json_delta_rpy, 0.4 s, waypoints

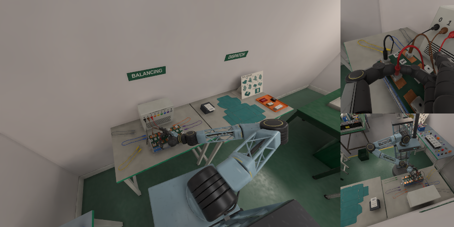R 529 93 136, 50 75 -43, 85 -53 5, 5, tips 0 -15 156, 30 96 176, 0 13 158, -30 99 174. Camera 15 176 953, 67 -23 -71, -33 -94 0

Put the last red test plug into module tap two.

{"arm": {"position": {"x": 1.8, "y": 0.4, "z": -1.9}, "rotation": {"roll": 1.4, "pitch": 1.7, "yaw": 0.1}, "grip": 0.04, "thumb": {"thumb_x": 0.0, "thumb_y": -1.1, "thumb_z": 0.1}, "index": {"index_x": 0.0, "index_y": 0.4, "index_z": -0.6}, "middle": {"middle_x": 0.0, "middle_y": 0.0, "middle_z": 0.6}, "ring": {"ring_x": 0.0, "ring_y": -0.6, "ring_z": -0.1}}}
